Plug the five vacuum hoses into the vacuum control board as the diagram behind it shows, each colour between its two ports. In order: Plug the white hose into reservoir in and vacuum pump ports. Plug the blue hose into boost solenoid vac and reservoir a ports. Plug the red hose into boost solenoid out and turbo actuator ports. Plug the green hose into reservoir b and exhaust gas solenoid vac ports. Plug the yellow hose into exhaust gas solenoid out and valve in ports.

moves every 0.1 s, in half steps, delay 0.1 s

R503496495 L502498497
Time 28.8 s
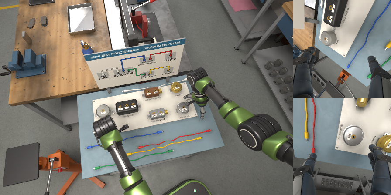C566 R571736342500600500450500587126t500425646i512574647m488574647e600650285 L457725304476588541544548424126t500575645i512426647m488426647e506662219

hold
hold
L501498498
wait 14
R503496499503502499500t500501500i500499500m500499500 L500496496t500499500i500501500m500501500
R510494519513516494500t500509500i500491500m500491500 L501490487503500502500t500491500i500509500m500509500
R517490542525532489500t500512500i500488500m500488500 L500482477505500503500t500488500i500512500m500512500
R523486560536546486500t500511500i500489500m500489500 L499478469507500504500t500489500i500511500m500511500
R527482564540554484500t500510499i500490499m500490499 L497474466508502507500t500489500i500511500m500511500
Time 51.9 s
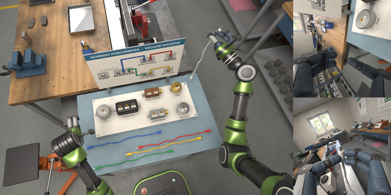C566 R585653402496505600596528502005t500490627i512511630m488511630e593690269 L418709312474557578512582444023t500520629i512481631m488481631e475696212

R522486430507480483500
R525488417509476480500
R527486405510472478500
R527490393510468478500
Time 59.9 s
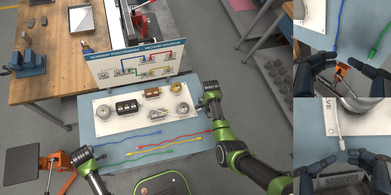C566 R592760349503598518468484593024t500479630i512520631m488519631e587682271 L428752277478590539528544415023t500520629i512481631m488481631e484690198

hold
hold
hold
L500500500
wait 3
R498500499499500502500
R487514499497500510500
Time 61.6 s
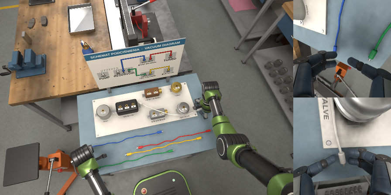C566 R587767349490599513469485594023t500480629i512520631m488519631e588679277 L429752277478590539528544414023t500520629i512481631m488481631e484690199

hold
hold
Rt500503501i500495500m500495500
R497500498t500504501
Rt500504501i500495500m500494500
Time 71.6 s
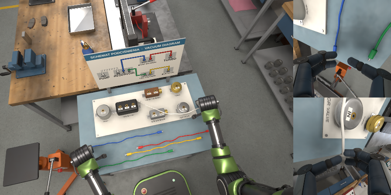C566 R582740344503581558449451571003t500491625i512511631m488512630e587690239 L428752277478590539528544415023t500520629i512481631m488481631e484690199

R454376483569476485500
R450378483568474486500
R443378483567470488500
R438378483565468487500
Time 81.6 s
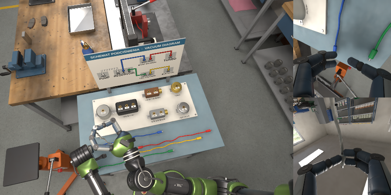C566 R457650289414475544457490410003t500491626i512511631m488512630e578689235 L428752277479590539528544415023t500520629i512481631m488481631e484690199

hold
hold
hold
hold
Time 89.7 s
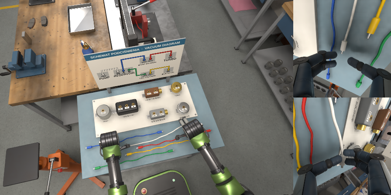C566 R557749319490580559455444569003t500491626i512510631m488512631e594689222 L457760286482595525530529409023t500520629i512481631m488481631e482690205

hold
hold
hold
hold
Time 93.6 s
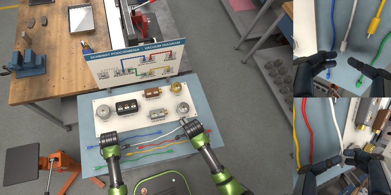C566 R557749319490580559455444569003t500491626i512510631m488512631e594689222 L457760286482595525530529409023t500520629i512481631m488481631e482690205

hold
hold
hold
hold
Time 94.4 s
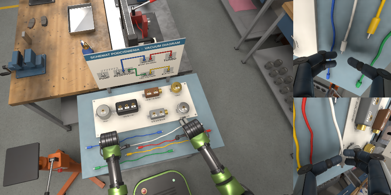C566 R557749319490580559455444569003t500491626i512510631m488512631e594689222 L457760286482595525530529409023t500520629i512481631m488481631e482690205

hold
hold
hold
hold
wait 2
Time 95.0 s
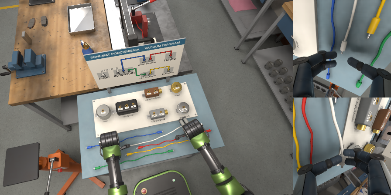C566 R557749319490580559455444569003t500491626i512510631m488512631e594689222 L457760286482595525530529409023t500520629i512481631m488481631e482690205

hold
hold
hold
hold
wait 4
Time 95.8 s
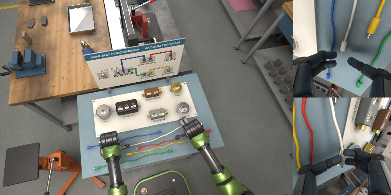C566 R557749319490580559455444569003t500491626i512510631m488512631e594689222 L457760286482595525530529409023t500520629i512481631m488481631e482690205

hold
hold
hold
hold
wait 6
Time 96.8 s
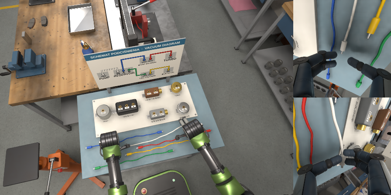C566 R557749319490580559455444569003t500491626i512510631m488512631e594689222 L457760286482595525530529409023t500520629i512481631m488481631e482690205

hold
hold
hold
hold
hold
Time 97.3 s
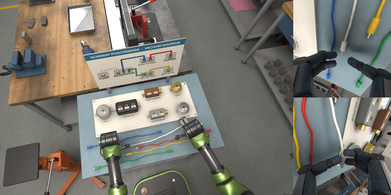C566 R557749319490580559455444569003t500491626i512510631m488512631e594689222 L457760286482595525530529409023t500520629i512481631m488481631e482690205

hold
hold
hold
hold
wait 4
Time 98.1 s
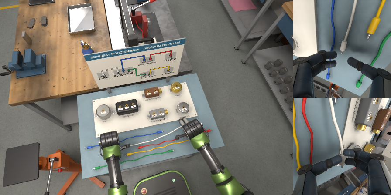C566 R557749319490580559455444569003t500491626i512510631m488512631e594689222 L457760286482595525530529409023t500520629i512481631m488481631e482690205

hold
hold
hold
hold
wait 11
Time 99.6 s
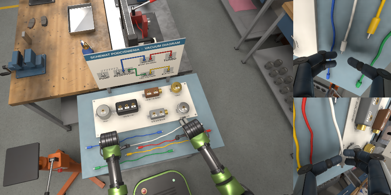C566 R557749319490580559455444569003t500491626i512510631m488512631e594689222 L457760286482595525530529409023t500520629i512481631m488481631e482690205

hold
hold
hold
hold
hold
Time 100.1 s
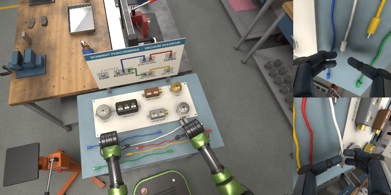C566 R557749319490580559455444569003t500491626i512510631m488512631e594689222 L457760286482595525530529409023t500520629i512481631m488481631e482690205

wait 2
L516514509495510497500
L531528518487518495500
L534536522484520495500
L525536517486516496500
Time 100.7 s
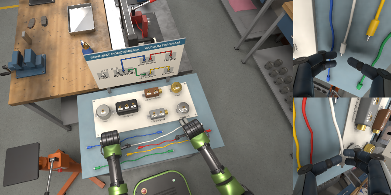C566 R557749319490580559455444569003t500491626i512510631m488512631e594689222 L459762287484596523526527407023t500520629i512481631m488481631e482690207

L514530508490512497500
L508522502495508497500
L503512499
L501506498
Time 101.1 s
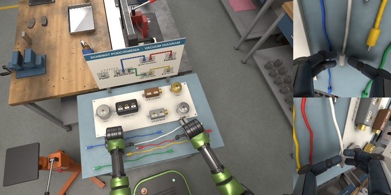C566 R557749320490580559455444569003t500491626i512510631m488512631e594689222 L462767289488598518519520404023t500520629i512481631m488481631e481689214

hold
hold
R500500500
Lt500502502
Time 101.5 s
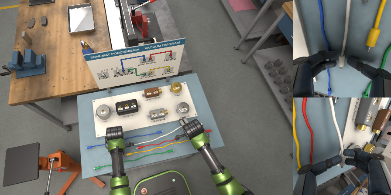C566 R557749319490580559455444569003t500491626i512510631m488512631e594689222 L462767289488598517518519404022t500519628i512481631m488481631e481689214

L501502498500500500500
hold
hold
Lt500503502
hold
Lt500503503
hold
Lt500503503
hold
Lt500504502
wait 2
Lt500504502
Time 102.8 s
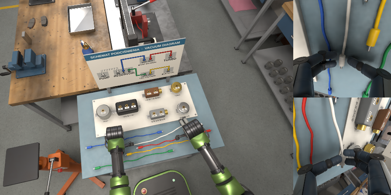C566 R557749319490580559455444569003t500491626i512510631m488512631e594689222 L462767289488598517518519404023t500520629i512481631m488481631e481689214

hold
hold
hold
hold
Lt500504502
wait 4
Lt500498502i500504500m500504500
Lt500496501i500505500m500505500
L501504498t500495500i500505500m500505500
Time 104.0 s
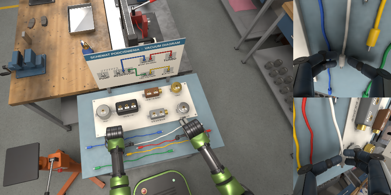C566 R557749319490580559455444569003t500491626i512510631m488512631e594689222 L462767289488598517518519403020t500519629i512482631m488482631e481689214

Lt500495500i500505500m500505500
Lt500495500i500505500m500505500
Lt500496501i500505500m500505500
L501500498t500501501i500501500m500501500
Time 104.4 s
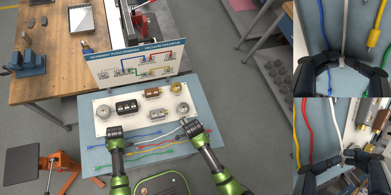C566 R557749319490580559455444569003t500491626i512510631m488512631e594689222 L462768289488598517518519404008t500513629i512488631m488487631e481689214

Lt500492495i500507496m500507496
Lt500483487i500514491m500514491
Lt500478480i500519487m500519487
Lt500481484m500518488
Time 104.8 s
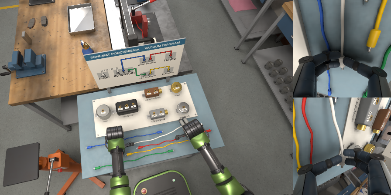C566 R557749319490580559455444569003t500491626i512510631m488512631e594689222 L462768289488598517518519404004t500509626i512489631m488488631e481689214

Lt500485490i500516490m500516490
Lt500487492i500514491m500514492
hold
hold
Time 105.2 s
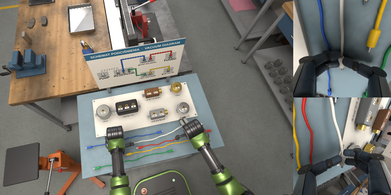C566 R557749319490580559455444569003t500491626i512510631m488512631e594689222 L462768289488598517518519404003t500509626i512489631m488488631e481689214

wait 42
R498496499501500503500 L498496499503500499500
R494488499504498509500 L492484502514498496500
R484476500509498521500 L482468503527496493500
R462464499513496533500 L460452505540492486500
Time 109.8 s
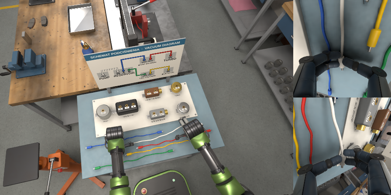C566 R556748320489580559456443569003t500491626i512510631m488512631e594689222 L462767290489598519519521404003t500509626i512489631m488488631e481689213

R439456497515496541500 L439440506552488482500
R416452497514498547500 L422432508557484478500
R401450500513498554500 L411430511561482475500t500485490i500516490m500516490
R391452504509500556500 L408432519559480474500t500483488i500517489m500518489
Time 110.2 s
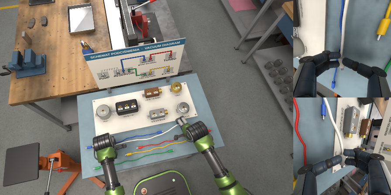C566 R548742320472571564468430564003t500491626i512510631m488512631e596688218 L454759291496591542527542413003t500509626i512489631m488488631e482690203

R387454508508502558500t500515489i500484489m500484490 L410434524560478472500t500481485i500519487m500519487
R386458513505504559500t500517487i500483488m500482489 L418434533558476471500
R386460517503504559500t500519485i500481486m500481487 L429436539555474469500
R389462524497506561500 L442438548554474467500
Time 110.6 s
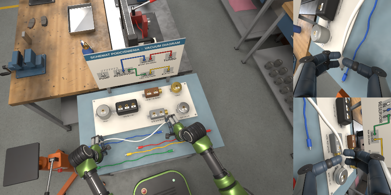C566 R529734321453557568492421560003t500491626i512510631m488512631e597689219 L440748296503572569544561434003t500509626i512489631m488488631e482690200

R390464531494506561500 L456440556552472466500
R391468536492508562500 L470444564550470462500t500484488i500517489m500517489
R393472542491510564500 L481446572548470461500t500486491i500515491m500515491
R392474546487510562500 L493450577546470460500t500484489i500516489m500517490
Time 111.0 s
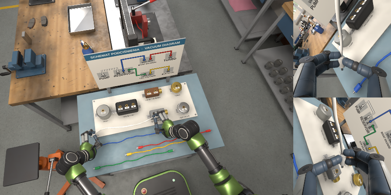C566 R511728326440540569520424562003t500491626i512510631m488512631e594690225 L432738305502549587565566461003t500509626i512489631m488488631e480690202

R391476548484510563500 L506454582546470457500t500482486i500518487m500519488
R389478551482510563500 L515458585544470456500t500481485i500519487
R387482552480512562500 L524460590542472455500
R384486553476512562500 L532464592540472454500m500520487
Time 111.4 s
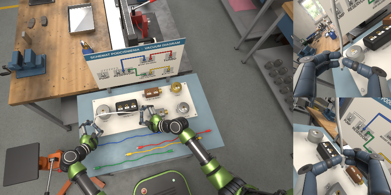C566 R493724334433523571548441565003t500491626i512510631m488512631e587690235 L431730319495526596583554489003t500509626i512489631m488488631e478690205

R382488552475510559500 L537470591539474453500
R387492548475510555500 L540478583536476454500
R400494541479508548500 L537484572530478460500
R433496528485506533500 L527492548521486473500
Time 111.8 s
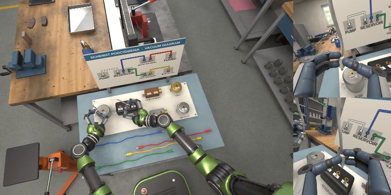C566 R474722342432510573567469567003t500491626i512510631m488512631e576688249 L436724334485507599594531512003t500509626i512489631m488488631e476689209

R466496515492504518500 L518494524511492485500
Rt500516489i500483489m500483490 Lt500483487i500518488m500519488
Rt500513492i500486491m500485492 Lt500485490i500515490m500516490
Lt500487492i500514491m500514492
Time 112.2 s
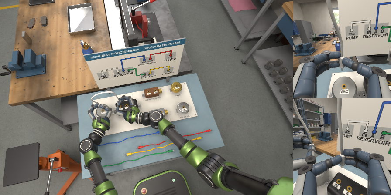C566 R465722346433505574573484567003t500491626i512510631m488512631e569685255 L439723340479501598596518521003t500509626i512489631m488488631e475689212

R501500498 L503500499
hold
hold
hold
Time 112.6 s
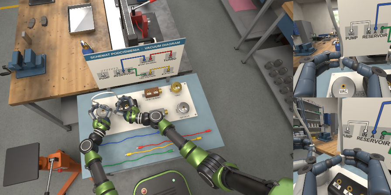C566 R465722346433505574573484567003t500491626i512510631m488512631e569685256 L439723340479501598596518521003t500509626i512489631m488488631e475689212

hold
hold
hold
hold
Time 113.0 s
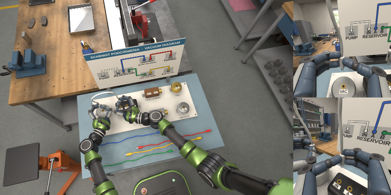C566 R465722346433505574573484567003t500491626i512510631m488512631e569685256 L439723340479501598596518521003t500509626i512489631m488488631e475689212

R501500498 L501500498
R501512498e498514503 L501512498e498514503
R501530498e498532503 L501530498e498532503
R503548499e498548503 L503548499e498548503
R503556499e498554503 L503556499e498554503
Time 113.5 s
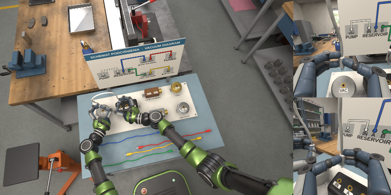C566 R465724346433505574573484567003t500491626i512510631m488512631e569687256 L439725340479501598596518521003t500509626i512489631m488488631e475690212

R503556499e498554503 L503554499e498556503
R501544498e500550500 L501544498e499550502
hold
hold
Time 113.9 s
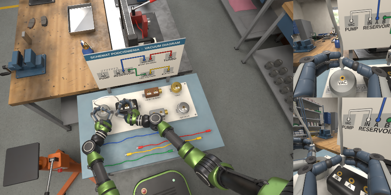C566 R465733346433505574573484567003t500491626i512510631m488512631e568695256 L439734340479501598596518521003t500509626i512489631m488488631e475699213

hold
hold
hold
hold
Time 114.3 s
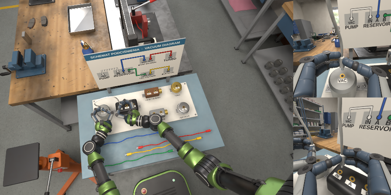C566 R465734346433505574573484567003t500491626i512510631m488512631e569698256 L439735340479501598596518521003t500509626i512489631m488488631e475701212

hold
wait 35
R494514503 L499512506498500499500
R486528508 L495526513496500500500
R483534509 L494532515496500500500
